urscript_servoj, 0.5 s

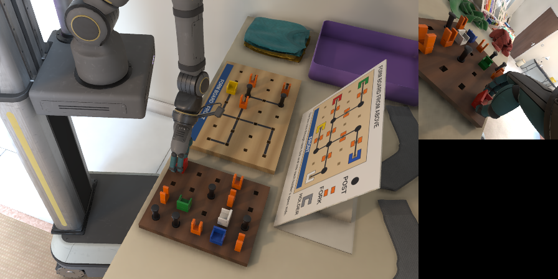R joints 5 36 -14 137 107 -29 -17, 277 -184 806, 0 0 -100, -33 -94 0, 27, tips 13 19 105, 18 59 105, 4 58 106. Torso joints 578. Base. Camera 304 -762 1573, 4 65 -76, 100 0 6
servoj([0.0885, 0.6306, -0.2515, 2.3880, 1.8747, -0.5147, -0.2943])
rq_move(168)
set_thumb([0.013, 0.019, 0.105])
set_index([0.018, 0.059, 0.105])
set_middle([0.004, 0.058, 0.106])
set_torso([0.578])
set_base([0.000, 0.000, 0.0000])

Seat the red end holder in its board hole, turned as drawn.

servoj([0.1092, 0.5157, -0.2380, 2.4269, 1.9304, -0.5606, -0.4028])
rq_move(220)
set_thumb([0.014, 0.033, 0.102])
set_index([0.017, 0.052, 0.103])
set_middle([0.003, 0.053, 0.104])
